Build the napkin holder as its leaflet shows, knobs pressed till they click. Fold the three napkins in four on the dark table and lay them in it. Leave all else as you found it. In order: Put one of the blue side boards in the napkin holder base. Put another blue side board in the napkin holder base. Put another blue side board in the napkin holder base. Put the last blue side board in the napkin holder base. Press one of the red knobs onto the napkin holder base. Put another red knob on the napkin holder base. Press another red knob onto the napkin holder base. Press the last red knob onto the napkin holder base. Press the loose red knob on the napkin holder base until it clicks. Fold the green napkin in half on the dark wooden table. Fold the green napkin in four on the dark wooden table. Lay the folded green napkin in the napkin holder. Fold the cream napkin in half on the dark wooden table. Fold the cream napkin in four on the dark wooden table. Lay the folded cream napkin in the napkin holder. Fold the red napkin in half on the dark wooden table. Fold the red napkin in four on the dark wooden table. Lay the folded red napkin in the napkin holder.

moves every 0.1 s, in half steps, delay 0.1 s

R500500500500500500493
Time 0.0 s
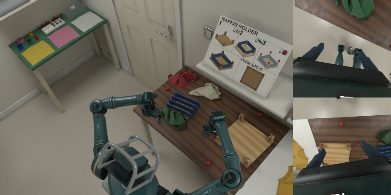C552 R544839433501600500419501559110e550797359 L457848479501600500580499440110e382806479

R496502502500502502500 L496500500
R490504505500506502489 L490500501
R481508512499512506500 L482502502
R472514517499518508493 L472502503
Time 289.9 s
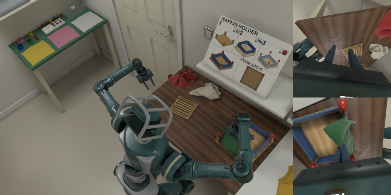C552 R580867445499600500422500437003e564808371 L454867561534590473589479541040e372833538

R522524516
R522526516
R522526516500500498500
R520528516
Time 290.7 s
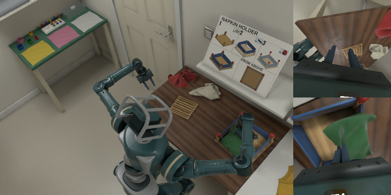C552 R589878452500600500422500437003e567812380 L454867561534590473589479541040e372833538

R518522514
R518520514
R517520512
R517518512
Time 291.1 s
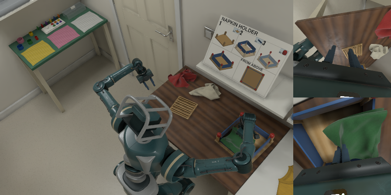C552 R593883455500600500423500437003e568814385 L454867561534590473589479541040e372833538

R517518512
R516516515
R515514513
R515512513
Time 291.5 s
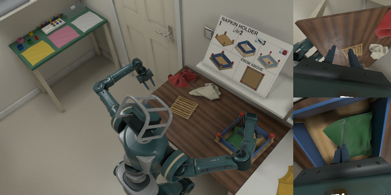C552 R596886458500600500423500437003e568816389 L454867561534590473589479541040e372833538

R517510512
R515508513
R513506513
R511506509
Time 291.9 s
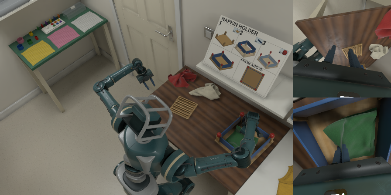C552 R599888461500600500422500437003e568818393 L454867561534590473589479541040e372833538

R509504505
R504502504
R504500502
R502500502
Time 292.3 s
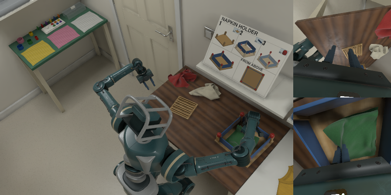C552 R601889462500600500423500437003e568819395 L454867561534590473589479541040e372833538

hold
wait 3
R500500498
hold
R498500498
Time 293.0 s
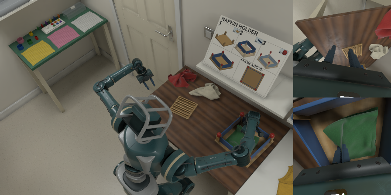C552 R601889462500600500423500437003e568819396 L454867561534590473589479541040e372833538

hold
hold
hold
R504500502500502500510
R506500503500502500517
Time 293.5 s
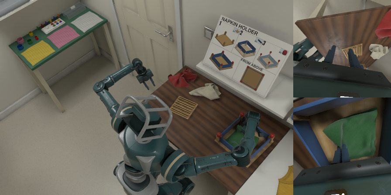C552 R601889462500600500423500437003e568819395 L454867561534590473589479541040e372833538

R509502507
R511502509498500500517
R513502511
R511502511500500500512
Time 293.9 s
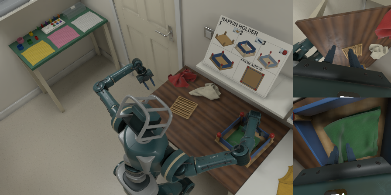C552 R603889463500600500422500437029e568820398 L454867561534590473589479541040e372833538

R511504509
R511502509
R511502507
R509500505
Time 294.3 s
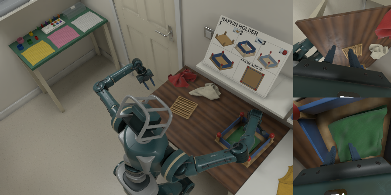C552 R605890465500600500422500437041e568821401 L454867561534590473589479541040e372833538

R504492504
R500484500
R498474498
R496468496
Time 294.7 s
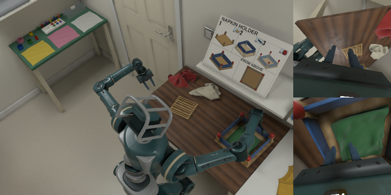C552 R606888466500600500422500437041e568820402 L454867561534590473589479541040e372833538

R496470498
R498478498e498482502
hold
R500496500
